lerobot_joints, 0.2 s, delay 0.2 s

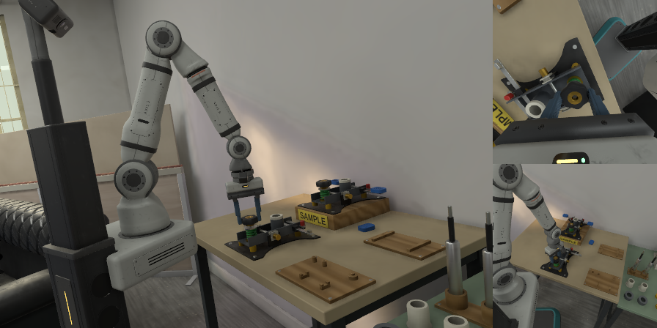R joints 45 16 144 0 20 -90, 280 -220 94, 0 0 -100, -71 70 0, 50. Torso joints 544. Base. Camera -601 -961 417, 77 63 -13, 61 -78 -14
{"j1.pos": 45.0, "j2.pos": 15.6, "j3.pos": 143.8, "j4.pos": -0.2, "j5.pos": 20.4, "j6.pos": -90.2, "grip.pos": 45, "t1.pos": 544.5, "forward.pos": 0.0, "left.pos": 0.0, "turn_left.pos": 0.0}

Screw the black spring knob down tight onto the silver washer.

{"j1.pos": 45.2, "j2.pos": 15.8, "j3.pos": 143.7, "j4.pos": 0.8, "j5.pos": 20.3, "j6.pos": -40.0, "grip.pos": 37, "t1.pos": 544.4, "forward.pos": 0.2, "left.pos": 0.0, "turn_left.pos": 0.0}
